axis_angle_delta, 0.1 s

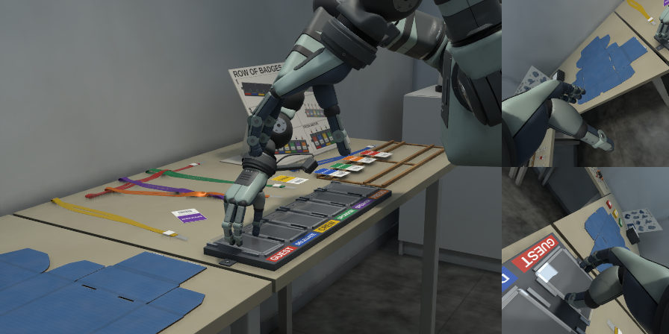R 471 129 35, 5 3 -100, 40 92 4, 48, tips 12 8 105, 20 67 105, 6 70 105, -9 36 47. L 327 458 270, 0 0 -100, -100 0 0, 81, tips 13 10 103, 18 -89 104, 3 -90 105, -11 -90 102. Base. Camera 231 1182 427, 20 -95 -24, -98 -21 -2

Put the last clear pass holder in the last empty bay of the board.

right position: -0.1 0.1 -0.2; rotation: -0.91 0.42 0.00 2.6; gripper: 3.3; thumb: 0.1 1.2 -0.1; index: -0.1 -0.5 0.0; middle: 0.0 -0.7 -0.2; ring: 0.0 0.0 0.0
left rotation: 0.98 -0.20 -0.01 0.1
base: 0.0 0.0 0.0
